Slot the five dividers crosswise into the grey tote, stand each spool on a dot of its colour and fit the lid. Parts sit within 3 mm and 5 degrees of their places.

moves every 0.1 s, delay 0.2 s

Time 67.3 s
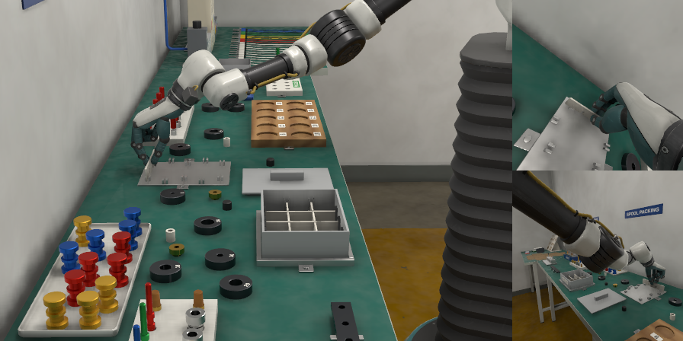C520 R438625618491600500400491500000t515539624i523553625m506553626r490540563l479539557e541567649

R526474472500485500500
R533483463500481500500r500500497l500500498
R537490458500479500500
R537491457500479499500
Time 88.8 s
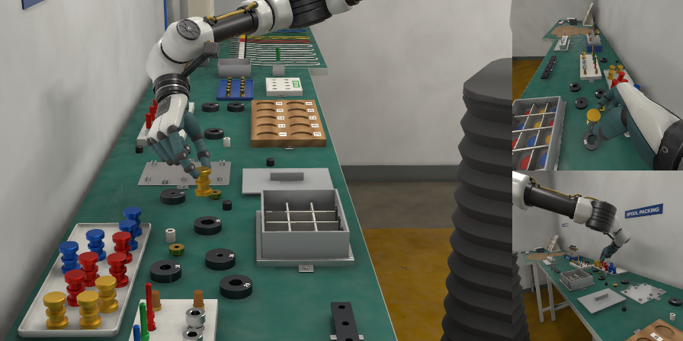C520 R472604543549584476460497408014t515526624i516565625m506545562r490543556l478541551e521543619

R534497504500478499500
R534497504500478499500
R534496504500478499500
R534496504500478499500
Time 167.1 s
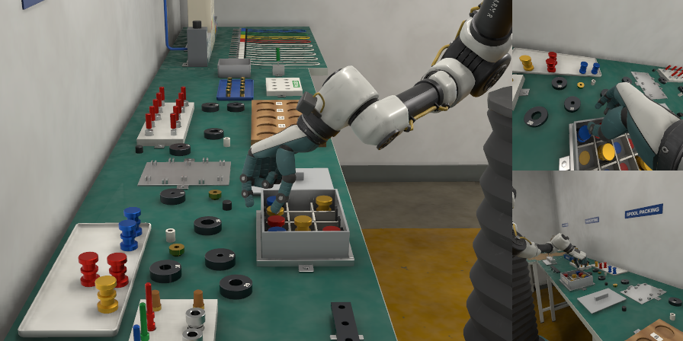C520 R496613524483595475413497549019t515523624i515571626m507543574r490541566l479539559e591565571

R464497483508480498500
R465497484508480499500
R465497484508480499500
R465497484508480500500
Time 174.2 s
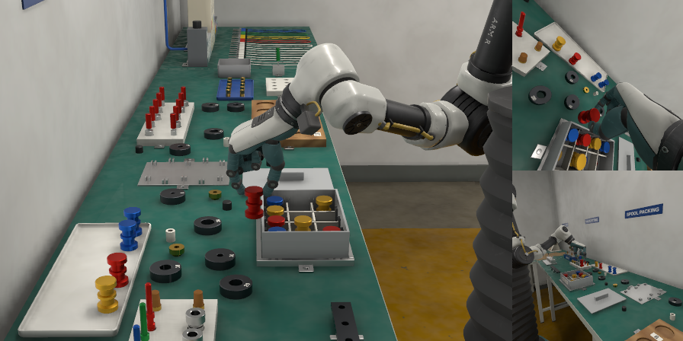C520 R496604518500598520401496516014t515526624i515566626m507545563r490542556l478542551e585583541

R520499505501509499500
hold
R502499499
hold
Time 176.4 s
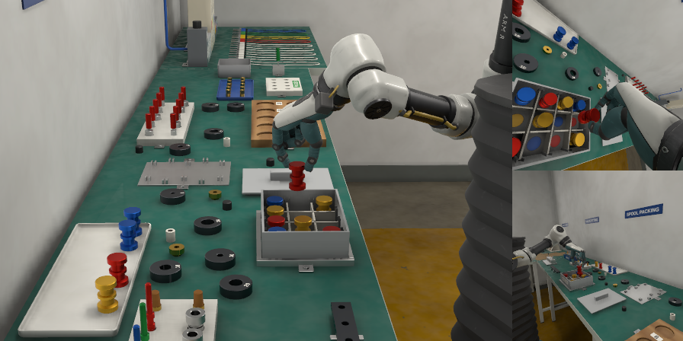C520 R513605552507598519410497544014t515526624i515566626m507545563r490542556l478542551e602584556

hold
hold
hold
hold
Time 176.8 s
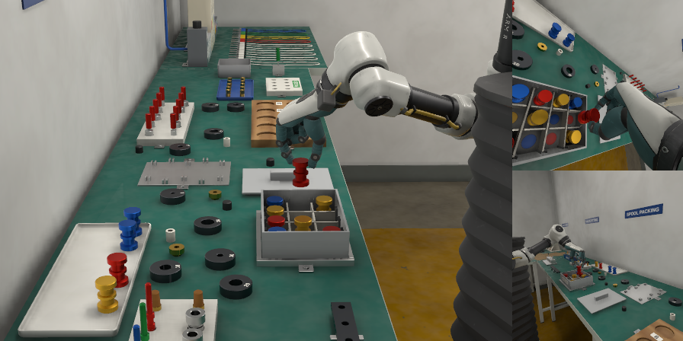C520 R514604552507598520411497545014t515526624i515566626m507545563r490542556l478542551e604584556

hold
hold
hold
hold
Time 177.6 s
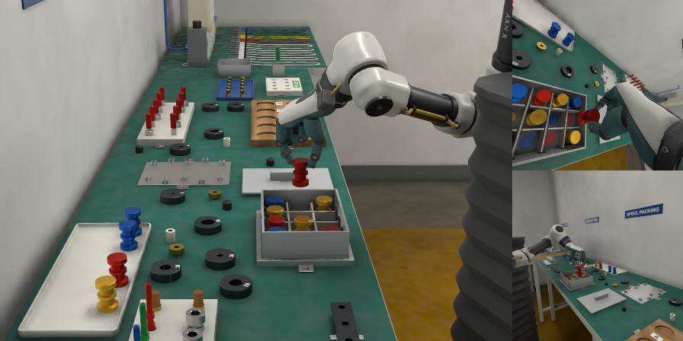C520 R514604553507598520411497545014t515526624i515566626m507545563r490542556l478542551e604584558

R500498500500502502500
R500505499
R500508499500501500500
R500506498
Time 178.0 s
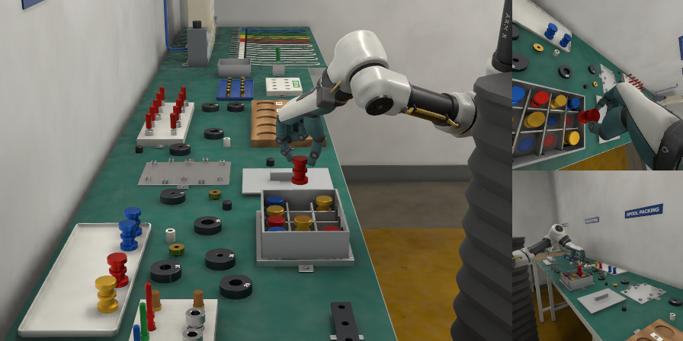C520 R514604553505598519412495547014t515526624i515566626m507545563r490542556l478542551e604584558

R500503499
hold
hold
hold
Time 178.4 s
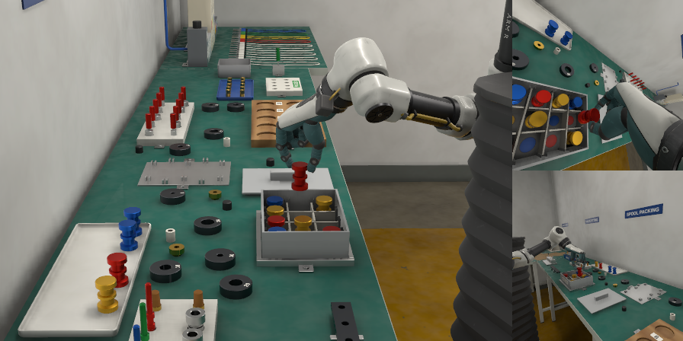C520 R514606553505598519412496547014t515526624i515566626m507545563r490542556l478542551e605584557

R500505499
R500513499
R500523499
R500528499
R500530499
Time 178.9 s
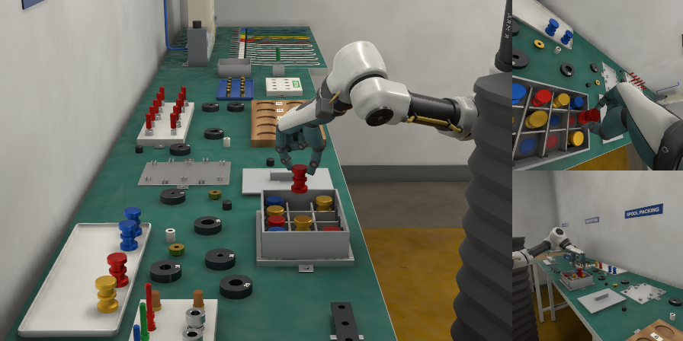C520 R514608553505598519412496547014t515526624i515566626m507545563r490542556l478542551e606584557

R500527499
R500519499
R501512499
hold
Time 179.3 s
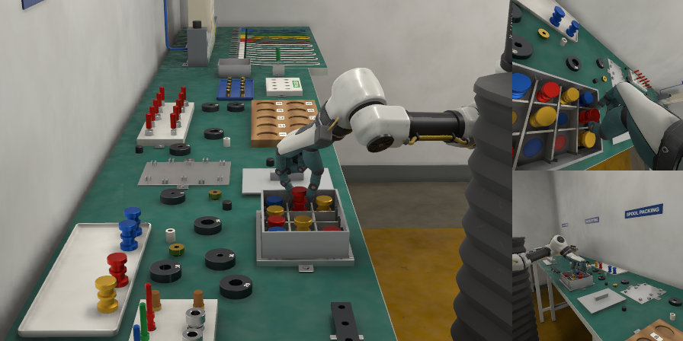C520 R514619553506598519412496547014t515526624i515566626m507545563r490542556l478542551e609584556

R500501499
hold
hold
hold
hold
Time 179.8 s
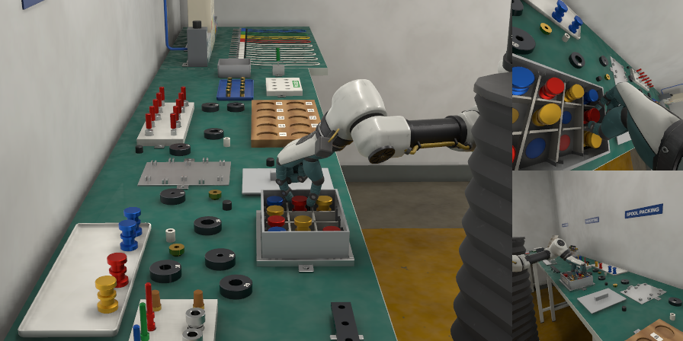C520 R514623553505598519412496547014t514526624i515566626m507545563r490542556l478542551e610584556

hold
hold
R500499500t500506499i501494499
Rt499500500i500499500
Rt500498500i500502500
Rt500496500i500504500
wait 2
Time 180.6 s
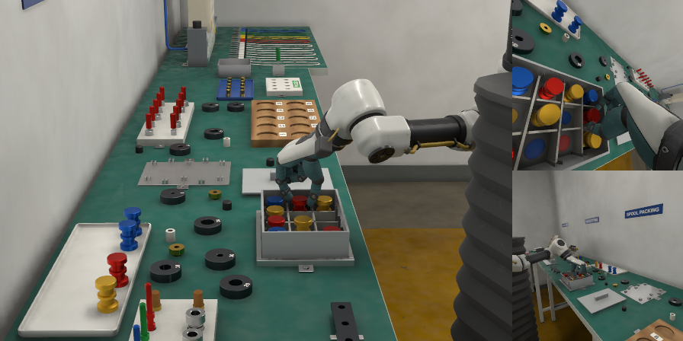C520 R514623554505598519412496547016t514525625i515567626m507545563r490542556l478542551e610584556

hold
Ri500504500
R499494499
R499486499i499505500
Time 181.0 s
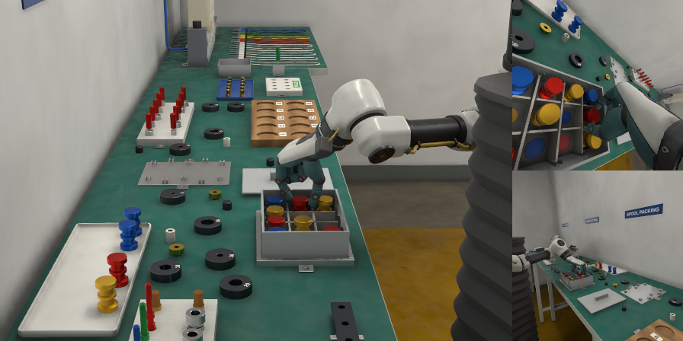C520 R514623554505598519412496547019t514522624i515568625m507545563r490542556l478542551e610584556

R493477496500497500500t500501500
R482472492499493501500i500501500m500499505r500500503l500500503
R469475488498487501500t501501500i501499500m500499506r500499504l500499503
R457485484497483501500m499500506r500498507l501498506
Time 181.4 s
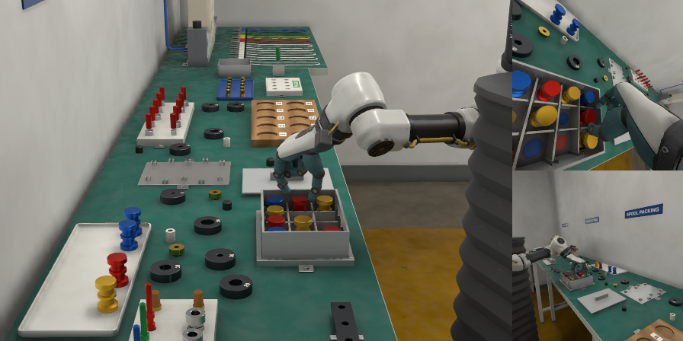C520 R513619554505598519412496546022t514522624i514572625m507545563r490542556l478542551e608584557

R452494482496481501500i500498500m499500506l500499503
R449497481496480501500i500499500m500500505r500499504l500500503
R449496482496479501500m500499504r500500502l500500502
R448496482496479500500m500500502r500500502
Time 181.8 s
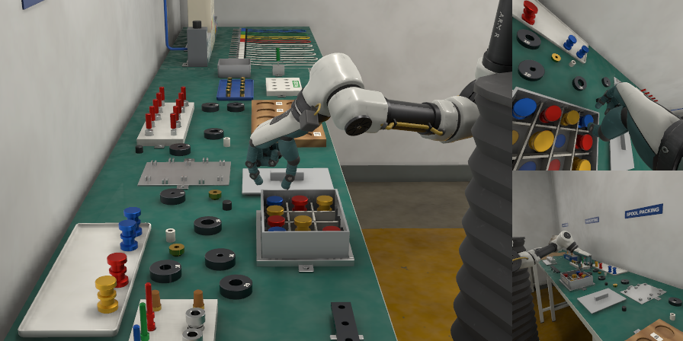C520 R499613548501599516404496529020t515523624i515571625m506544570r490540563l478540556e596584558

R448496482495479500500
R449497481495480500500r500500501l501500501
R449497481496479500500m500500501
R449497481496479500500
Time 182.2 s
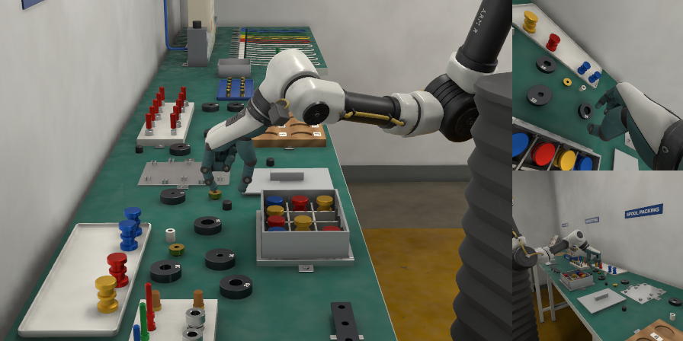C520 R480612542497599511400497502020t515523624i515571625m506543574r490540565l478540558e580582558

R449497482496479500500l500499501
R449497482496480499500
R451497483496480499500
R455498484496482499500
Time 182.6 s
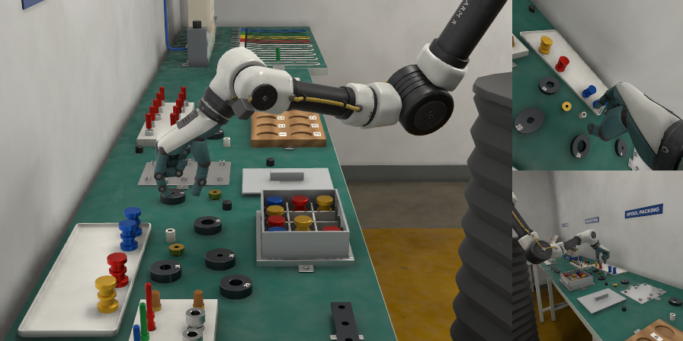C520 R460611535496600505403497476019t515523624i515571625m506543574r490540566l479540559e563577554

R465501487497486500500
R478506490498491500500
R491508494499495500500
R498507498
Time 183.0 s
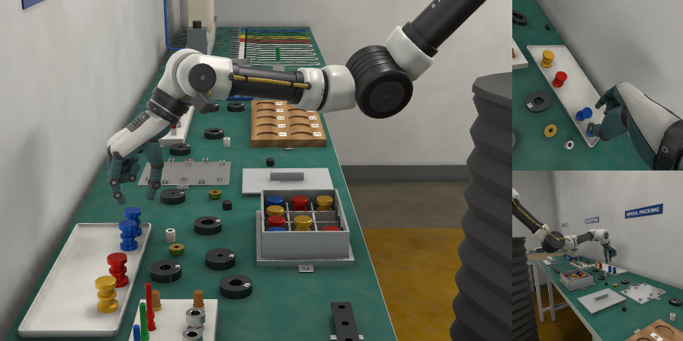C520 R443611529497600499411497454019t515523624i515571625m506543574r490540566l478539560e544567546

R501504500
hold
hold
hold
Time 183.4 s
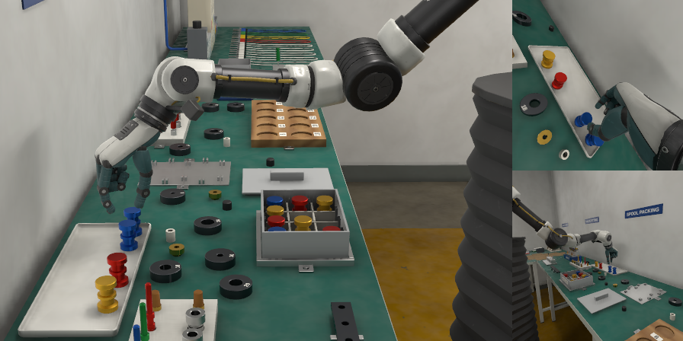C520 R440614528497600498413497450019t515523624i515571625m506543574r490540566l478539560e541564544

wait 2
R503497500
hold
R503497500
hold
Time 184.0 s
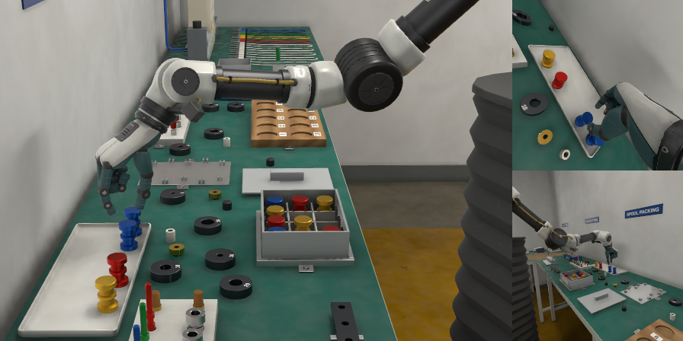C520 R440615528497600498413497450019t515523624i515571625m506543574r490540566l478539560e541564544

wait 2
R501505499t500497500i500503500
R501513499
R501519498
R501518499
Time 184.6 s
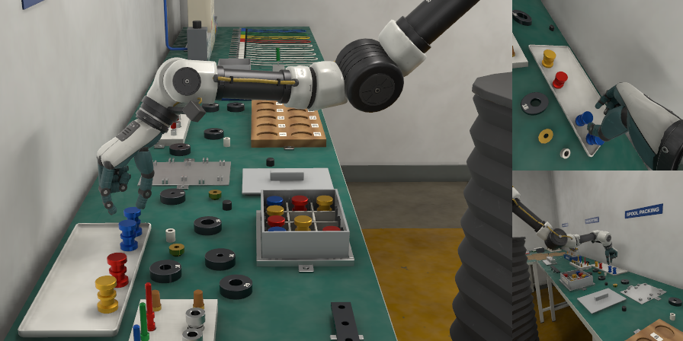C520 R440615528497600498413497450020t515522624i515572625m506543574r490540566l478539560e542564544

R501512499
hold
hold
hold
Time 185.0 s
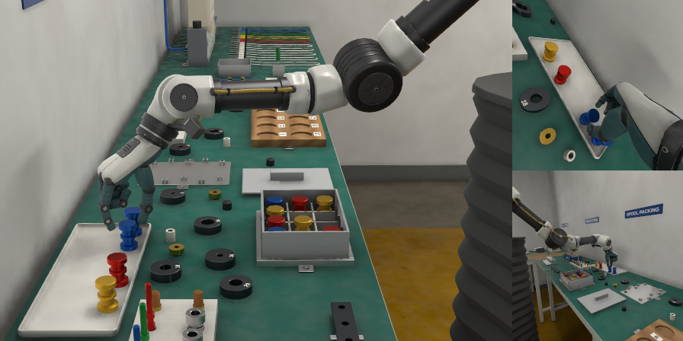C520 R440622528498600498413497450024t515520624i515574625m506543574r490540566l478539560e541564542

hold
Rt500506500i500495500
hold
Rt500506500i500495500
Rt500505500i500495500
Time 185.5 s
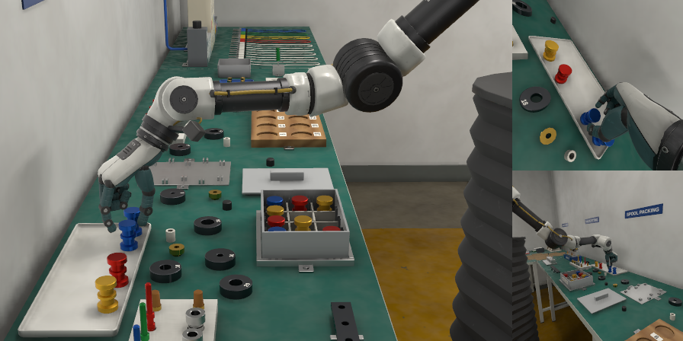C520 R440623528497600498413497450020t515523624i515572625m506543574r490540566l478539560e541564542

Rt500504500i500495500
Rt500501500i500498500
Rt500505498i500495498m500500499r500500499l500500499
Rt501510497i501491497m500500497r500500497l501500497
Rt501512497i501489497
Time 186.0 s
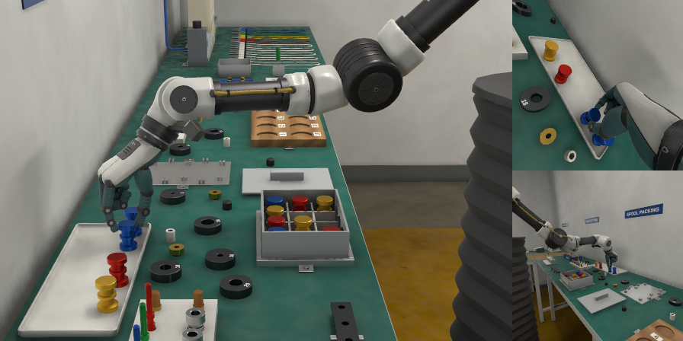C520 R440623528497600498413497450015t515526625i515568626m506543574r490540566l478539560e541564542

Rm500500497r500500497l501501497
R502492499m500500497r500500497l501501497
R502483499m500500497
R508473501501503500500m500500497r500500497l500500498
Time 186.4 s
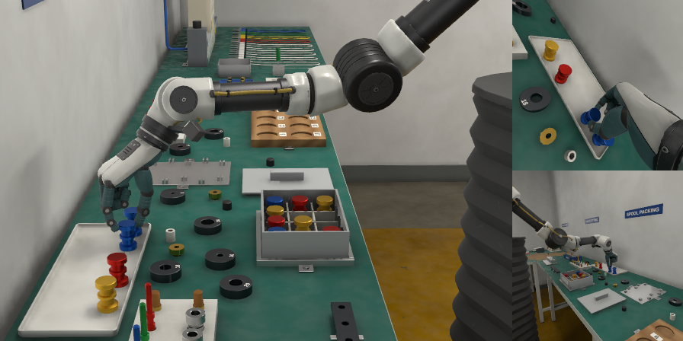C520 R440623528497600498413497450013t515527624i515567625m506543571r490540562l479539556e541564542

R520468504501507500500
R535470507500513500500m500500497r500501497l500500498
R549477510500517500500
R558484511500520500500m500500497r500501498l500501498
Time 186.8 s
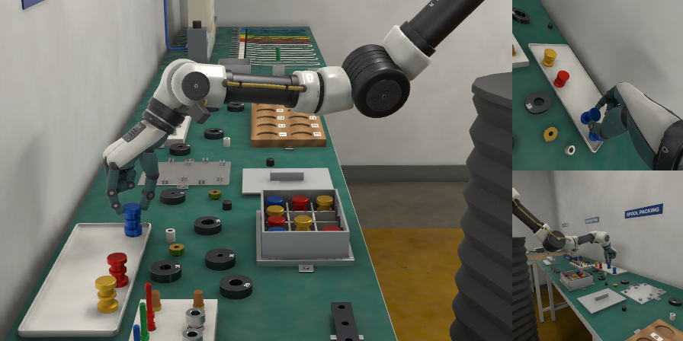C520 R444614529497600499411497455013t515527624i515567625m507543568r490540559l479540554e545567545

R561488511500522500500
R561489511500522500500
R560489511500522499500m500501498r500501499l500501499
R561490511500522499500
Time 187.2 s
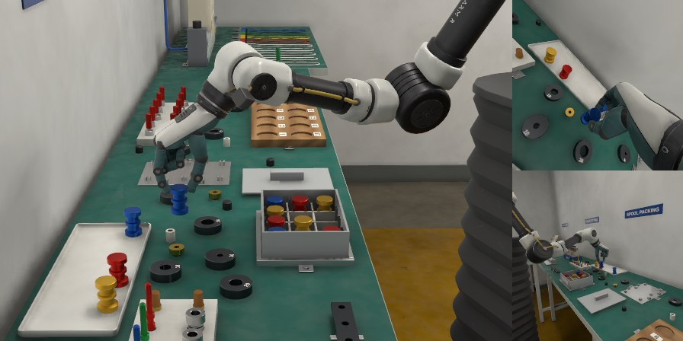C520 R465608533496600500402496480013t515527624i515567625m507543564r490541557l478541552e564577555

R560490511500522499500
R561491511500522499500t500510497m500501500r499502499
R560492511500522499500
R558494510500522499500
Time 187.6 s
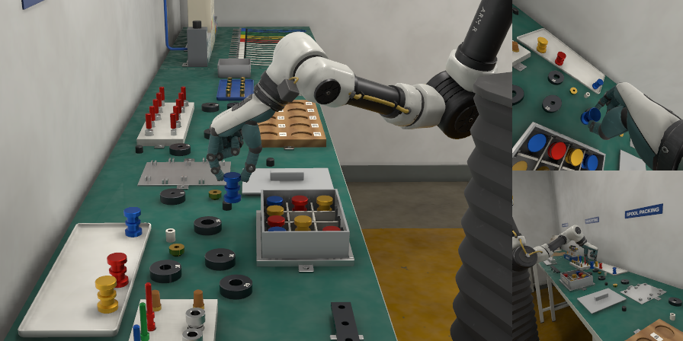C520 R487604537496600500400496508014t515527624i515567625m507544563r490542556l478542551e583582561

R554496509500520499500
R544500507501516499500
R530506505501511499500
R515509502
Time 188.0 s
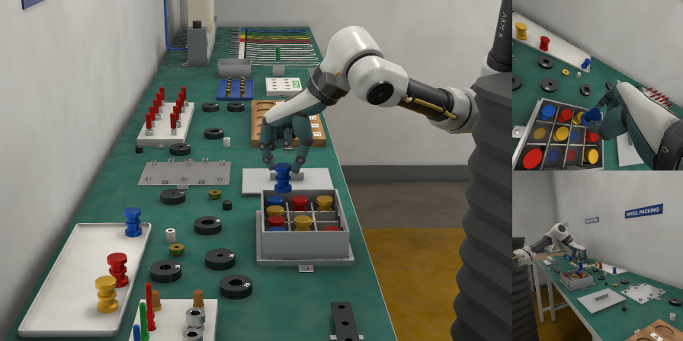C520 R509602541497600500406497534014t514527624i515567625m507545563r490543556l478542551e601584559

R505509500500502500500
R501506499
hold
hold
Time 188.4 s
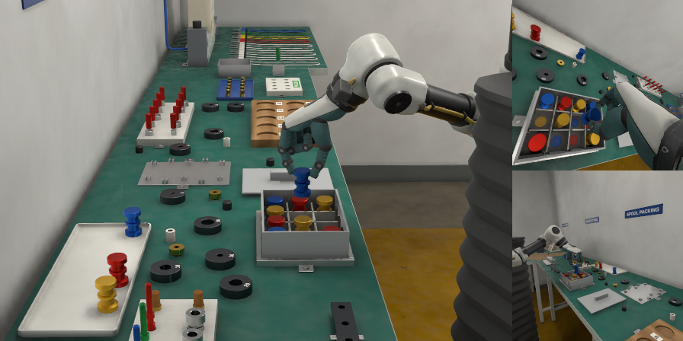C520 R515605543497600501409497541014t514527624i515567625m507545563r490543556l478542551e610584556

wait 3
R499499498
R498500498
hold
hold
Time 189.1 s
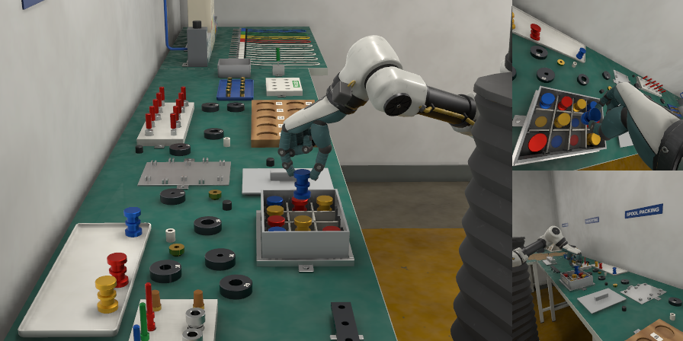C520 R515606543497600501409497541014t514527624i515567625m507545563r490543556l478542551e611584556

hold
R500505499500499500500
R501514499500498501500
R501524499
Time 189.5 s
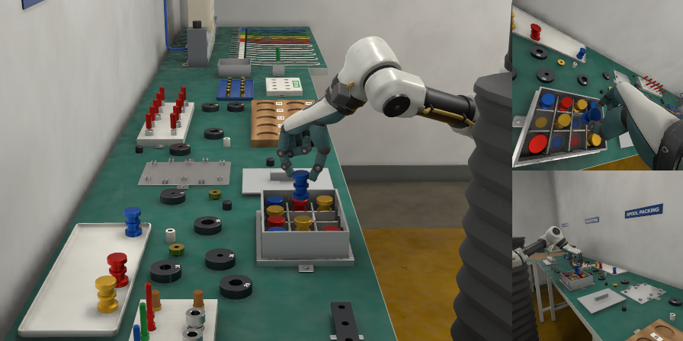C520 R514606542497600501409497541014t514527624i515567625m507545563r490543556l478542551e611584555

R501528499500498500500
R501528499500499500500
R500526499
R500520498
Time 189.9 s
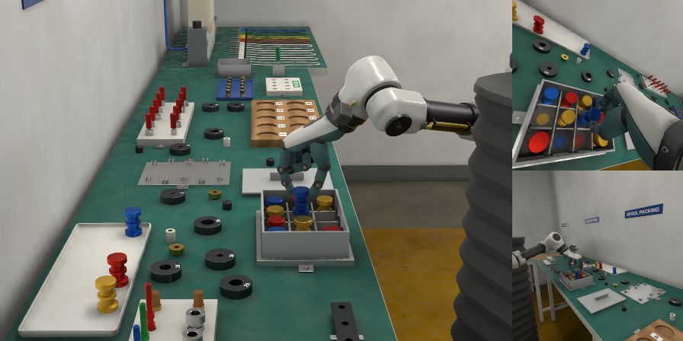C520 R514615543497600501408497539014t514527624i515567625m507545563r490543556l478542551e614583556

R500513498
R500505499
hold
hold
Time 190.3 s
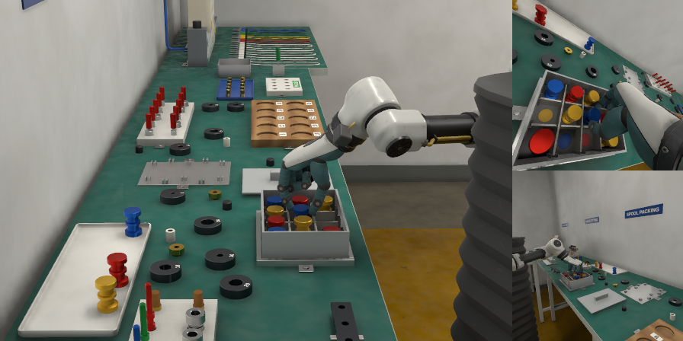C520 R514623542496600501408496539014t514527624i515567625m507545563r490543556l478542551e616583555

hold
Rt500505499i501494499
Rt501500500i500499500
Rt500498500i500502500
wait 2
